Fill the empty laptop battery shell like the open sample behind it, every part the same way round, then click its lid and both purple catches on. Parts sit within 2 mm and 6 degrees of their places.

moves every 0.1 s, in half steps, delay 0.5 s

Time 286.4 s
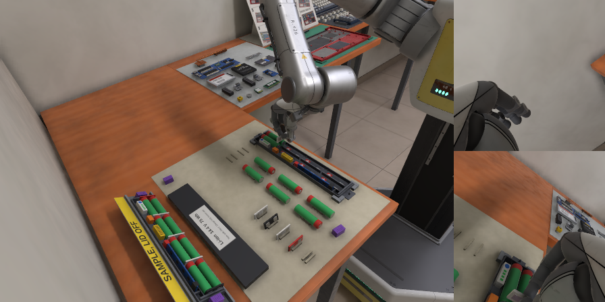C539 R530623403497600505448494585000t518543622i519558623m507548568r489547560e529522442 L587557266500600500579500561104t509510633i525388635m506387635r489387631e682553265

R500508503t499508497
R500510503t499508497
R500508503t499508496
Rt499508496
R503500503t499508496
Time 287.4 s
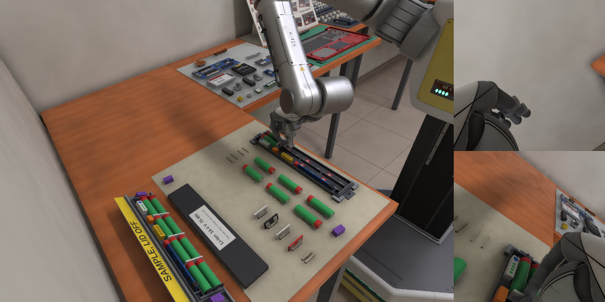C539 R529628402497600506447494585000t519543622i519558623m507548568r489547560e527525440 L587557265500600500579500561104t509510633i525388635m506387635r489387631e682553265

Ri500502500
Rt499495500i499506500m500500501
Ri498507501m500499506r500498505
Ri498508501m500498508r500497507
Ri499506502m499498508r500498508
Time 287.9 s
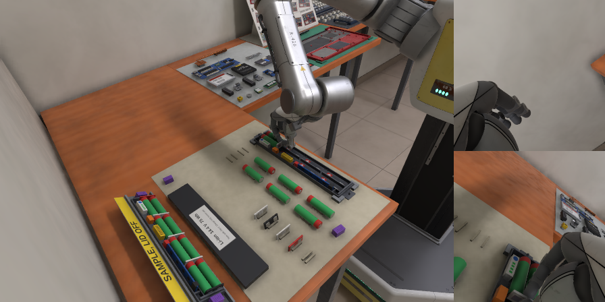C539 R530628402497600506447494585000t518541622i520558623m507548568r489547560e527525440 L587557265500600500579500561104t509510633i525388635m506387635r489387631e682553265

Ri499505502m499500506r500499506
Rm499500502r500500504
Rm500500502
Rm500500502
Ri499502502r500500501
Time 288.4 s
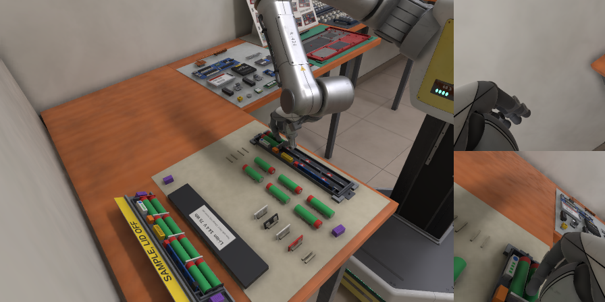C539 R530628402497600506447494584003t517537622i519565623m507547574r489544566e527525440 L587557265500600500579500561104t509510633i525388635m506387635r489387631e682553265

Rm500501502
hold
Ri499501502
R501496504
R501484504
R503472497501500501500
R502462482i500498499
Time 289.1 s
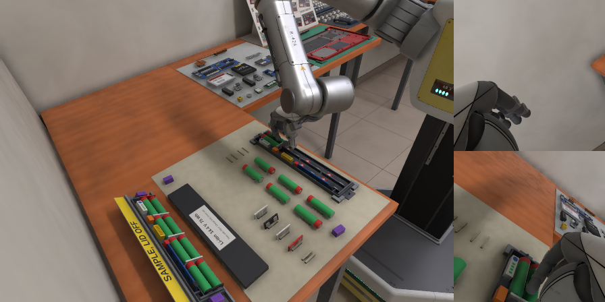C539 R530628402497600506447494584004t517536622i518567624m507547580r489544571e527525440 L587557265500600500579500561104t509510633i525388635m506387635r489387631e682553265

R501462456
R499466428501500501500i501498498
R496476404e518500416
R499484388501500501500i500499499e523508401
R497490381500500503500
R497494381500500503500
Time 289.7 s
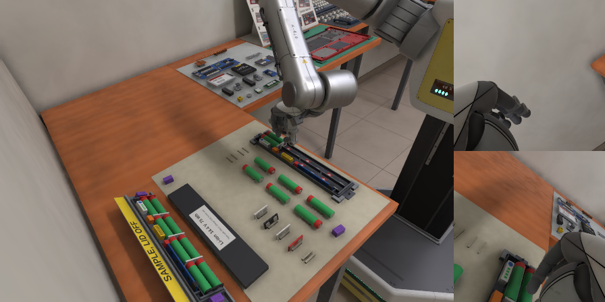C539 R530624402497600506447493584005t517536622i518568626m507547580r489544571e529523440 L587557266500600500579500561104t509510633i525388635m506387635r489387631e682553265

R497498381500500503500
R497500381500498503500
R498502378500498503500
R498506378498500504500
R498508391498500504500
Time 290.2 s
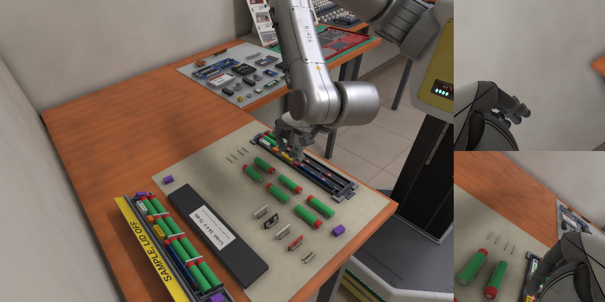C539 R529617376496600508447491585004t517536622i518566624m507547580r489544571e534523420 L587557265500600500579500561104t509510633i525388635m506387635r489387631e682553265

R499506409498498504500
R498506432
R498504456
R498504477
R499502493500500503500
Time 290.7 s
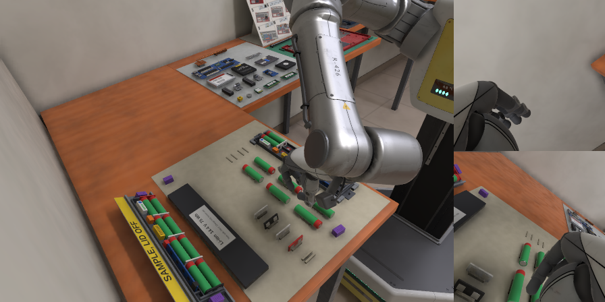C539 R528617344494599510448488584004t517536622i518566624m507547580r489544571e544534394 L587557265500600500579500561104t509510633i525388635m506387635r489387631e682553265

hold
R500498503
hold
R497506503
R494524505
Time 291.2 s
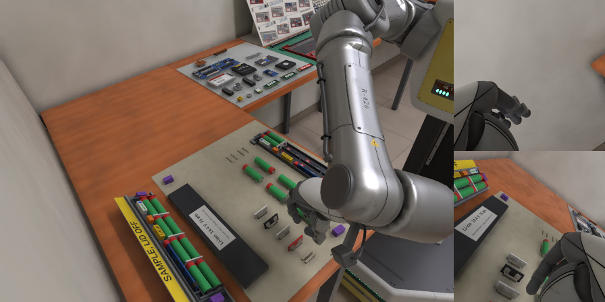C539 R528619327493599510447488584004t517536622i518566624m507547580r489544571e553543381 L587557265500600500579500561104t509510633i525388635m506387635r489387631e681553265

R493538504
R491540502
R493534504
R496526504497500500500
R498516504
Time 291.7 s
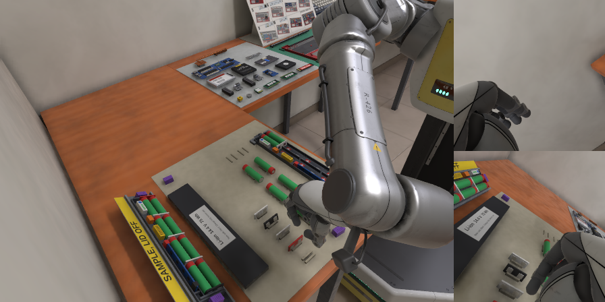C539 R528620327492599511448487584004t517536622i518566624m507547580r489544571e553544380 L587557265500600500579500561104t509510633i525388635m506387635r489387631e682553265

R498508504
R500502503
hold
Rt500501500i500499500
Rt501504500i501495500
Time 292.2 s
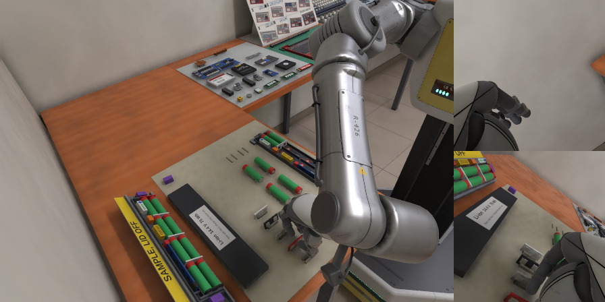C539 R525629327492599510448487584004t517536622i518566624m507547580r489544571e552550379 L587557265500600500579500561104t509510633i525388635m506387635r489387631e682553265

hold
Rt501504500i501495500
Rt500504500i500495500
Rt501504500i500495500
Rt500504501i500495500
Rt500501500i500499499
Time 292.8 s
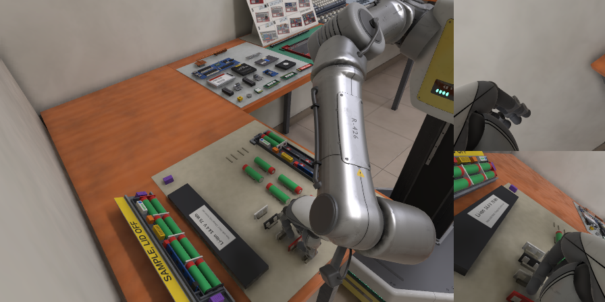C539 R525630327492599510448488584003t518537622i519565624m507547580r489544571e552551379 L587557265500600500579500561104t509510633i525388635m506387635r489387631e682553265

R501500504t500503498i501496497m500500499r500500499
Rt501507496i502493495m500500496r500500497
Rt501508496i502492495
Rt500508497i501492496r500500497
Rt501508498i501493497m500500497r500500497
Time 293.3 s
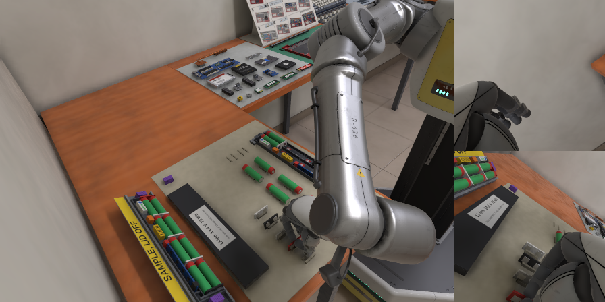C539 R525630327492599510448488584000t518542622i519559625m507547580r489544571e552551379 L587557265500600500579500561104t509510633i525388635m506387635r489387631e682553265

Rt501508497m500500497r500500497
Rt500508497m500500497r500500497
Rt501508497m500500497r500501497
R501494504
R501490504t501508497m500500497r500501497
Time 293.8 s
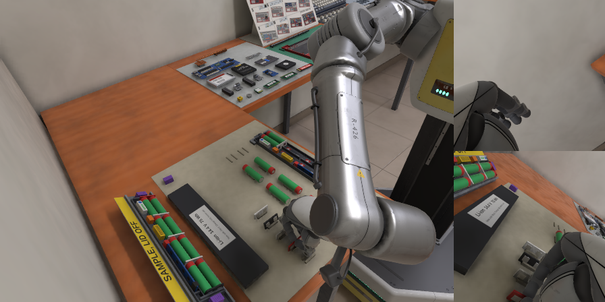C539 R525630327492599510448488584000t518543622i520558623m507547576r489544568e552551379 L587557265500600500579500561104t509510633i525388635m506387635r489387631e682553265

R501482504
R501474507t501508497m500501497r500501497
R499470517
R498468531
R497470556e476456536
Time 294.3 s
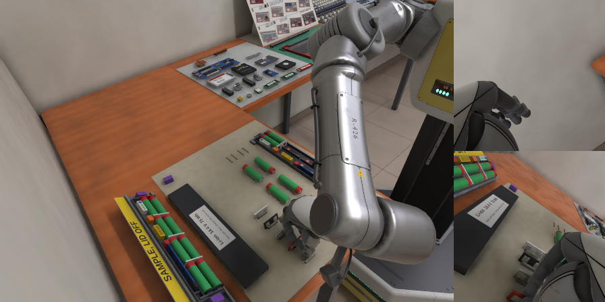C539 R525630327492599510448488584000t518543622i520558623m507547572r489544564e552551379 L587557265500600500579500561104t509510633i525388635m506387635r489387631e682553265

R496472579
R494476597
R493478609
R493482614500502497500
R491488616
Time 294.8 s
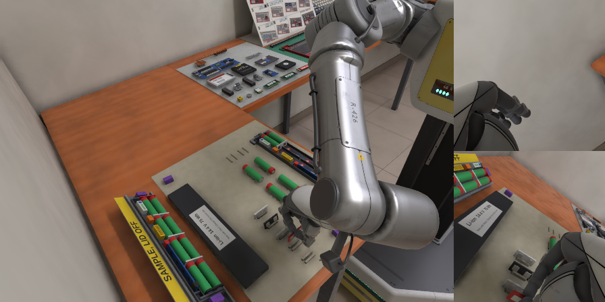C539 R525624330492599510447488584000t519543622i520558623m507548568r489546560e550545382 L587557265500600500579500561104t509510633i525388635m506387635r489387631e682553265

R491490616
R493492617e473468586
R493496617501500499500
R494498616
R491500616
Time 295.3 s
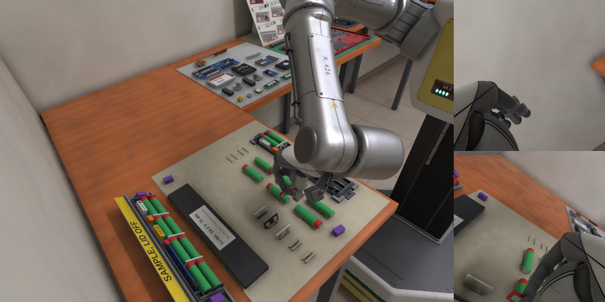C539 R524619354492599508447489584000t519543622i520558623m507548568r489546560e539530402 L587557266500600500579500561104t509510633i525388635m506387635r489387631e682553265

R491502616500502497500
R492506613
R493510609e493496587
R494514592e496498571
R496516571
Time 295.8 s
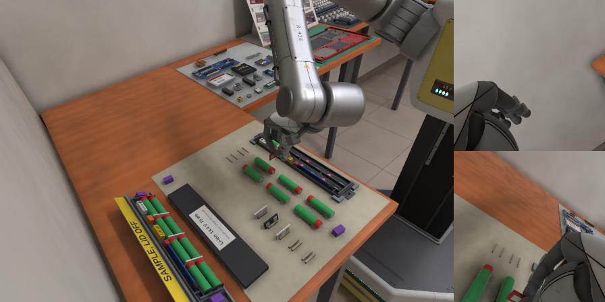C539 R522617383493599508447489584000t519543622i520558623m507548568r489546560e532522427 L587557265500600500579500561104t509510633i525388635m506387635r489387631e682553265

R498516545
R499514525
R501508510500500500500
hold
hold
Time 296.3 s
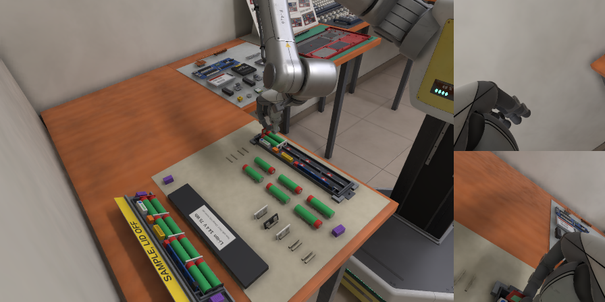C539 R520619410494600507448491585000t519543622i520558623m507548568r489546560e529520451 L587557266500600500579500561104t509510633i525388635m506387635r489387631e682553265

hold
hold
R500498500
hold
hold
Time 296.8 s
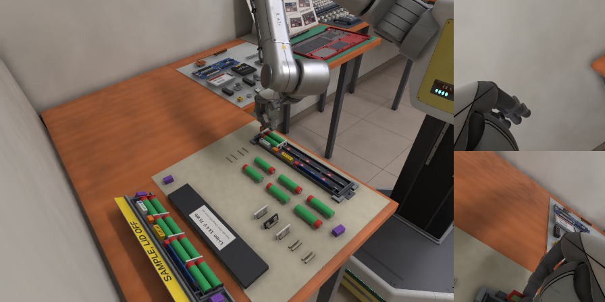C539 R519623417494600507448491585000t519543622i520558623m507548568r489546560e529521456 L587557266500600500579500561104t509510633i525388635m506387635r489387631e682553265

hold
R499506501501502501500
R499512501501504504500
R499514501
R501512501
R503508500
R503506500t502508497m500501499r500501500
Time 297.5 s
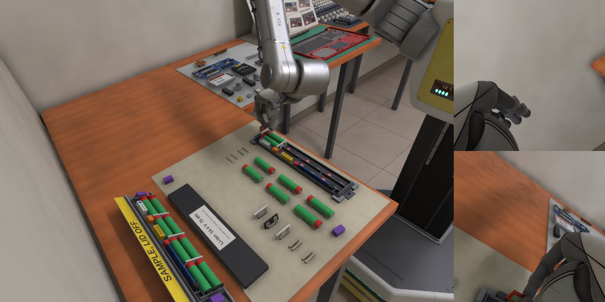C539 R519622417494600508448490585000t519543622i520558623m507548568r489546560e529521456 L587557266500600500579500561104t509510633i525388635m506387635r489387631e682553265

R503506500
R501510501
R501508501
R501506501
hold
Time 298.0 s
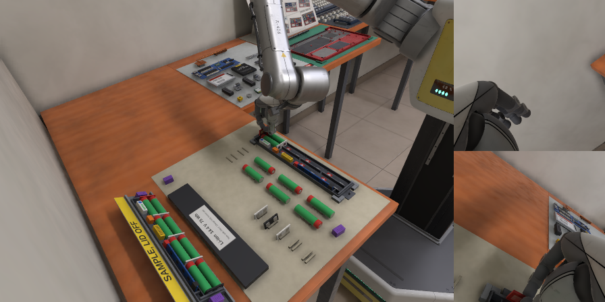C539 R519626416492599508449489585000t519543622i520558623m507548568r489546560e527523453 L587557266500600500579500561104t509510633i525388635m506387635r489387631e682553265

Rt501506498i500495498
Rt501502499i500498499
R500500503t500499500i500501500
hold
Rt500499500
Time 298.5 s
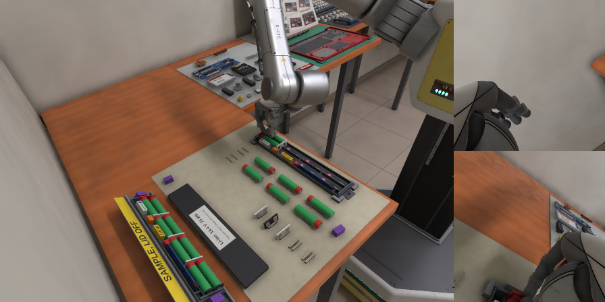C539 R519628416492599508449489586000t519544622i520558623m507549567r489547560e527524452 L587557266500600500579500561104t509510633i525388635m506387635r489387631e682553265

Rt500499500i500501500
Rt499496500i500503500
Rt499493500i499506499m500499504r500499503
Rt499492501i499505500m500498507r500497506
Rt499493501m500498508r500497507
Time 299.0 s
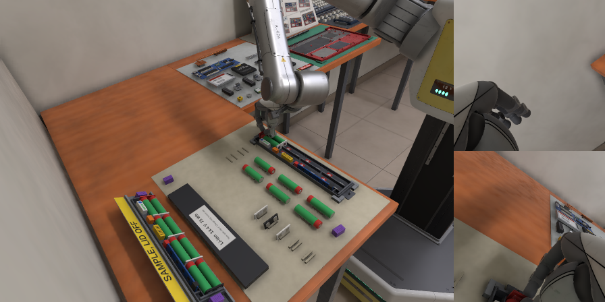C539 R519628416492599508449489586000t518542622i520559624m507549567r489547560e527525452 L587557266500600500579500561104t509510633i525388635m506387635r489387631e682553265

Rt499494501m500499508r500498507
Rm500500506r500499505
Rm500500502
Rm500500502r500500502
Rt500498501
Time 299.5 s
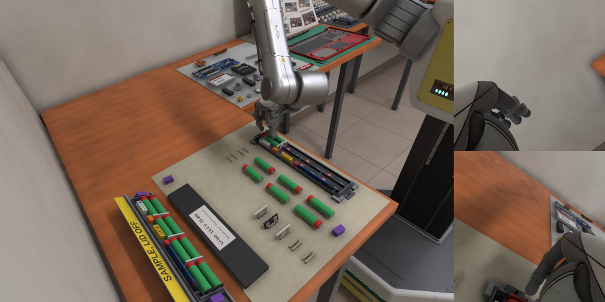C539 R519628416492599508449489586003t518538621i519564623m507548571r489545563e527525452 L587557266500600500579500561104t509510633i525388635m506387635r489387631e682553265

hold
Rt500499502
R503498503t500500502
R503488503
R503476503500498500500t499497501i499503500
R502464496500490500500t499494500i499506500
R499458487500476500500t500496499
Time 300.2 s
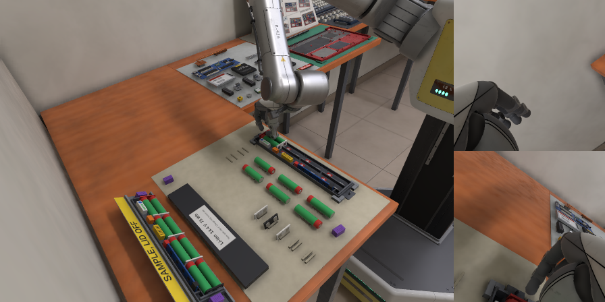C539 R519628416492599508449489586006t517534622i519565624m507547580r489543571e527525452 L587557266500600500579500561104t509510633i525388635m506387635r489387631e682553265

R497462473500456500500e515470505
R495470462499436499500e517470509
R494480452499422499500e513478515
R494488449499414499500e510486526
R493494447499410499500e508494536
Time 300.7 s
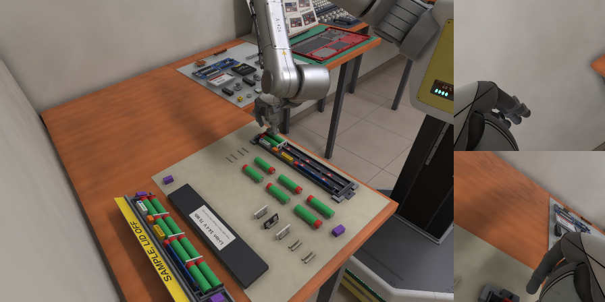C539 R519624416492599508447489584010t516532624i518568624m507547580r489543571e528522454 L587557266500600500579500561104t509510633i525388635m506387635r489387631e682553265

R491498446499410499500e505500544
R493502444500410497500e503508548
R491504446500412497500e500514548
R492506453499422499500e495522548
R493506463497436500500e489534545
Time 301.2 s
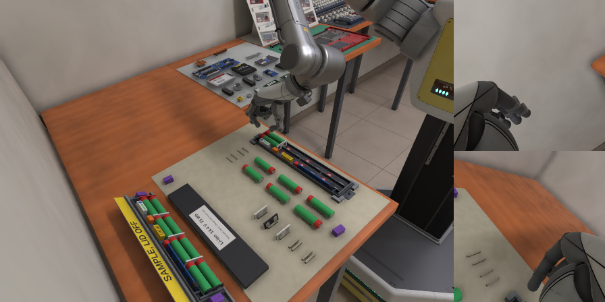C539 R517617405491600503410491542013t516530623i518571624m507547580r489543571e532516459 L587557266500600500579500561104t509510633i525388635m506387635r489387631e682553265

R496506474497454500500e491530532
R497506484499472499500
R499502493499486499500
hold
hold
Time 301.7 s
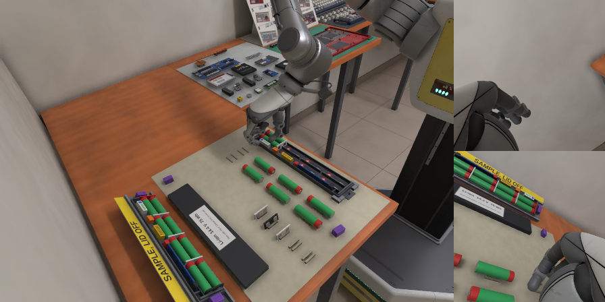C539 R516618392493600499404493472013t516530623i518571624m507547580r489543571e533517470 L587557266500600500579500561104t509510633i525388635m506387635r489387631e682553265

hold
hold
R503516497
R502534493
R502542493
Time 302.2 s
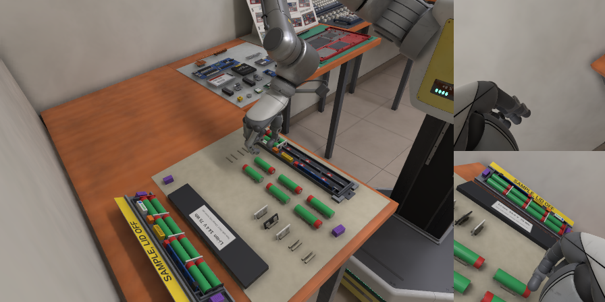C539 R514619386494600496417493445013t516530623i518571624m507547580r489543571e532521474 L587557266500600500579500561104t509510633i525388635m506387635r489387631e682553265

R502540493497500500500
R503530494
R503522497
R503512500
R503506500
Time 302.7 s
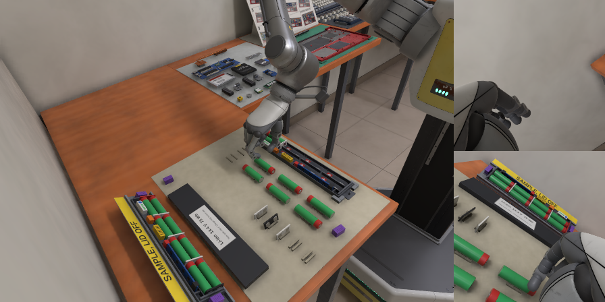C539 R515624385495600496417493445013t516530623i518571624m507547580r489543571e530522472 L587557266500600500579500561104t509510633i525388635m506387635r489387631e682553265

hold
R501500501
Rt500503500i500498500
Rt501506500i500495500
Ri500495500
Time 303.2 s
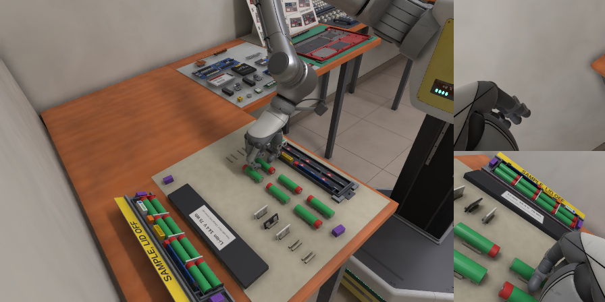C539 R515630384495600495417493445013t516530623i518571624m507547580r489543571e527527468 L587557266500600500579500561104t509510633i525388635m506387635r489387631e682553265

Rt501506500i501495500
Rt501506500i501494500
Rt501506500
Rt500502499i500498499
Rt501505498i501495497m500500498r500500499
Rt501508496i501492495m500500496r500500497
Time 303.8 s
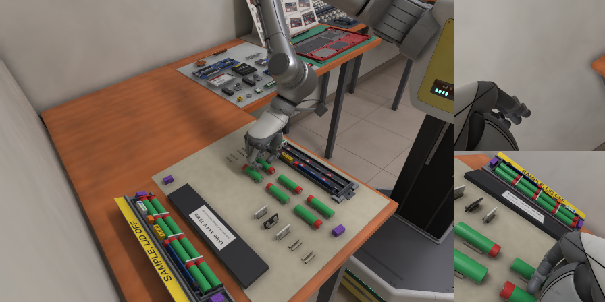C539 R515631384495600495417493445006t517535623i518567624m507547580r489543571e527527468 L587557266500600500579500561104t509510633i525388635m506387635r489387631e682553265

Rt501510496i502491495
Rt501510496i501491496m500500496r500500497
Rt501510496m500500497r500500497
Rt501510496m500500497r500500497
Rt501510496m500500497r500500497
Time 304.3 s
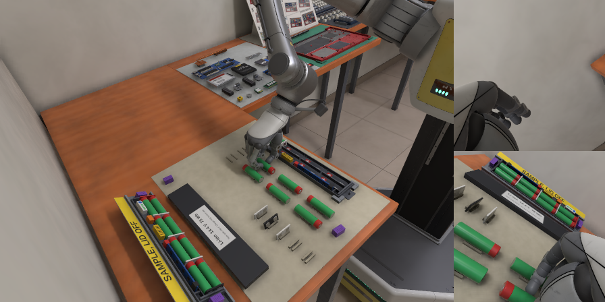C539 R515631384495600495417493445003t517537623i519565624m507547579r489543571e527527468 L587557266500600500579500561104t509510633i525388635m506387635r489387631e682553265

hold
Rt501510496m500500497r500501497
R500494503
R501490504t501510496m500501497r500501497
R503482503
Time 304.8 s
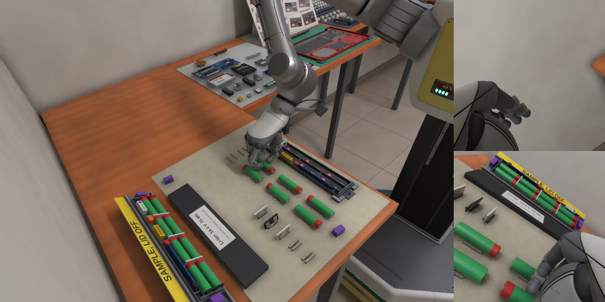C539 R515631384495600495417493445003t517537622i518565624m507547573r489543565e527527468 L587557266500600500579500561104t509510633i525388635m506387635r489387631e682553265

R503474503503502500500
R504468502501514499500t501510497m500501499r500502499
R506466503503528497500e507478478
R510470505503550494500e504476453
R512474505505568490500e503478435
R517478507505584488500e500484425
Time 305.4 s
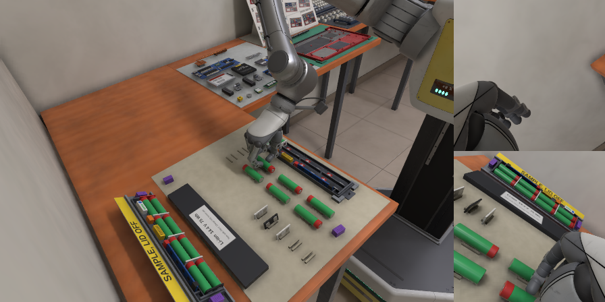C539 R515629384495600495417493445003t517537622i518565624m507548569r489545561e528526469 L587557266500600500579500561104t509510633i525388635m506387635r489387631e682553265

R518480508504596486500e500492425
R518484511501600486500t501510496e498498432
R519488512498600486500e497506446
R519490512495600486500e495512462
R519494515494600487500e491516475
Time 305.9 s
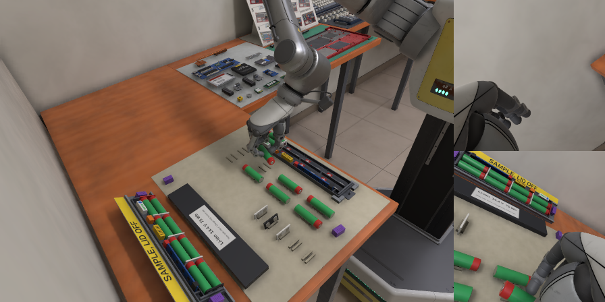C539 R517622386498600499403498475004t517537623i518565624m507549568r489547560e529521462 L587557266500600500579500561104t509510633i525388635m506387635r489387631e682553265

R519494515491600490500e491518490
R522496515489600491500e490518501
R522498515488600492500e489520515
R522500515486600496500t501510496e490516522
R522502515485600498500t501510496e493514531
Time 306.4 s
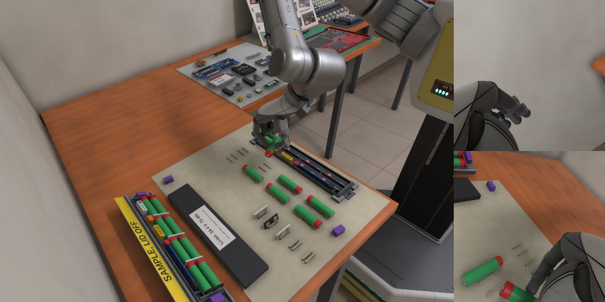C539 R521618387508600495414509550004t517537623i518565624m507549568r489547560e529520449 L587557265500600500579500561104t509510633i525388635m506387635r489387631e682553265

R523504514486598499500t501510496e495512537
R523506514486598502500t501510496e497512538
R524510511487594504500t501510496e498508537
R521514508488580505500t501510496
R517516507491564505500t501510496
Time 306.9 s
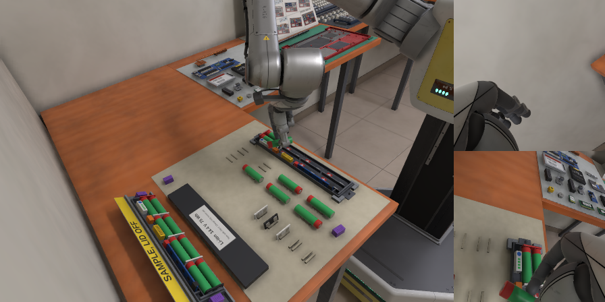C539 R527617390502597477494523597004t517537623i518565624m507549568r489547560e527523451 L587557266500600500579500561104t509510633i525388635m506387635r489387631e682553265

R512516505494542503500t501510496
R507514505497524500500t501510496
R503508503t501510496
Rt501510496
Rt501510496
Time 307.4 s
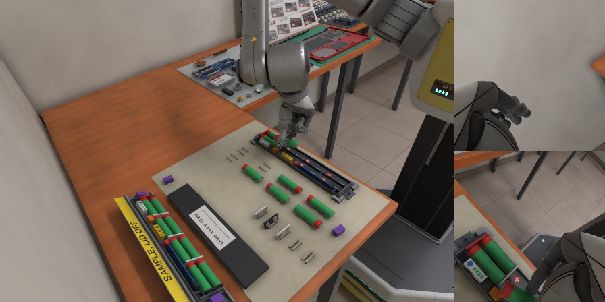C539 R531619393477594474565535567004t517537623i518565624m507549568r489547560e527525460 L587557266500600500579500561104t509510633i525388635m506387635r489387631e682553265

Rt501510496
R501500501t501510496
R503508500501500501500t501510496
R504518499503500503500t501510496
R504520499t501510496
R503516500t501510496
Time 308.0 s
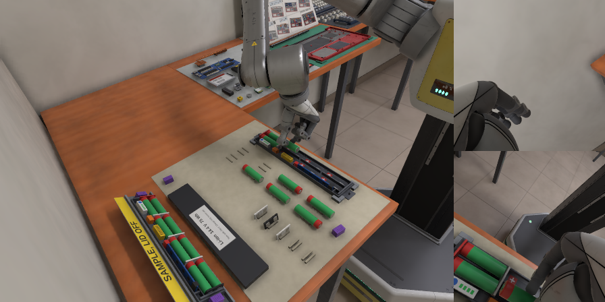C539 R532622393471593477578537551004t517537623i518565624m507549568r489547560e527526462 L587557266500600500579500561104t509510633i525388635m506387635r489387631e682553265

R501512501t501510496
R501510504t501510496
R501506504t501510496
R500504503t501510496
R500500503t501510496
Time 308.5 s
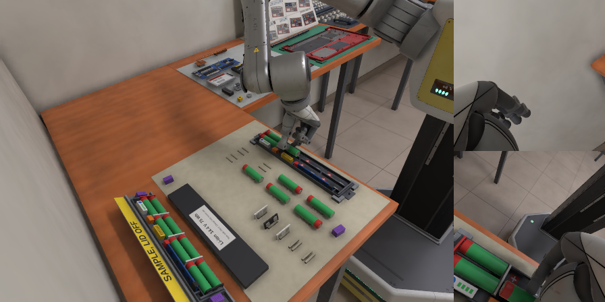C539 R533625393470593479577537552004t517537623i518565624m507549568r489547560e526527460 L587557266500600500579500561104t509510633i525388635m506387635r489387631e682553265

Rt500508497i501493497
Rt500503499i500498499
Rt500499500i500501500
hold
Rt500498500i500501500m500500501
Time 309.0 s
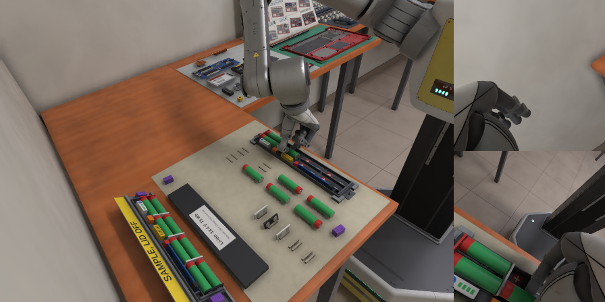C539 R532628393470593479577537552004t517537623i518565624m507549568r489547560e525528459 L587557266500600500579500561104t509510633i525388635m506387635r489387631e682553265

Rt499495500i499505500m500499506r500498505
Ri499504500m500498508r500497507
Rm500498508r500498508
Rm500500506r500499506
Rm500501504r500500504
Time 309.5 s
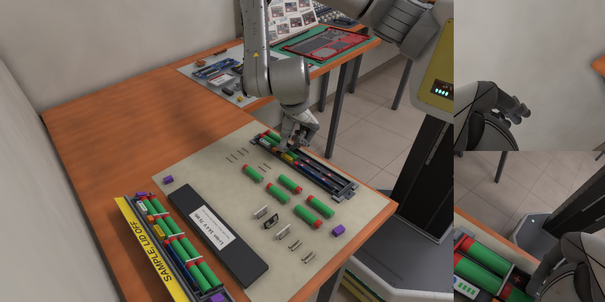C539 R532628393470593479577537552004t517537623i518566624m507549568r489547560e525528459 L587557266500600500579500561104t509510633i525388635m506387635r489387631e682553265

Rm500500502
Rm499500502
hold
hold
R501486501
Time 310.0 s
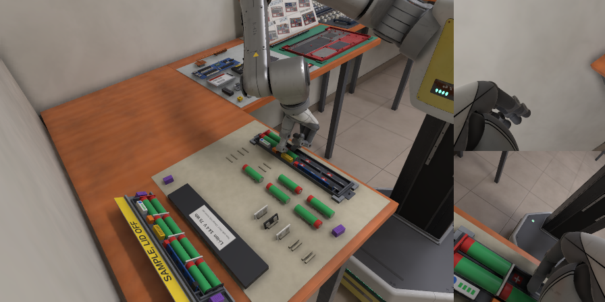C539 R532628393470593479577537552010t517532622i518570624m507547578r489544569e525528459 L587557266500600500579500561104t509510633i525388635m506387635r489387631e682553265

R500472503t500499500i500501500
R496462498501500499500t500498500i500502500
R486458491503500494500
R464462476508500488500e499498466
R443468460515500481500
R425480447520502474500
R419494441520502471500
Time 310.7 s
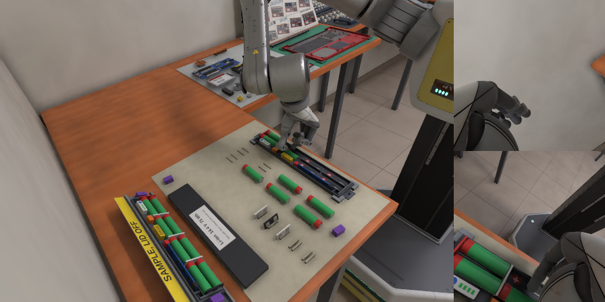C539 R532626393470593479577537552010t517532622i518570624m506547580r489544571e526527460 L587557266500600500579500561104t509510633i525388635m506387635r489387631e682553265

R426504445518500475500
R441510456515500481500
R460510471511500488500
R474508483505500493500
R488504492501500499500
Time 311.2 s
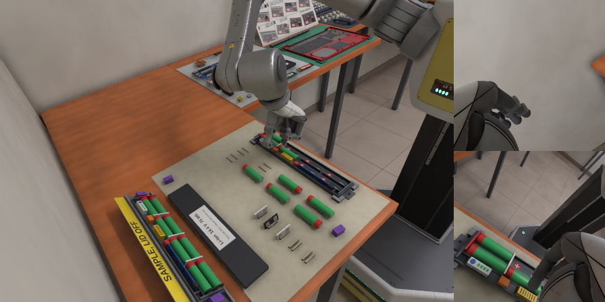C539 R524617387480597486581524554013t516530622i518572624m506547580r489544571e525529451 L587557266500600500579500561104t509510633i525388635m506387635r489387631e682553265

hold
hold
hold
R501518504
R500536506500498500500
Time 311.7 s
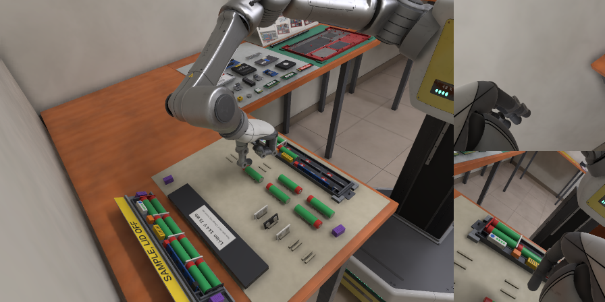C539 R509618376500600500583500555013t516530622i518572624m506547580r489544571e523541431 L587557265500600500579500561104t509510633i525388635m506387635r489387631e682553265

R498544507
R498540507e499518487
R498530507e499516490
R500520506
R501512504
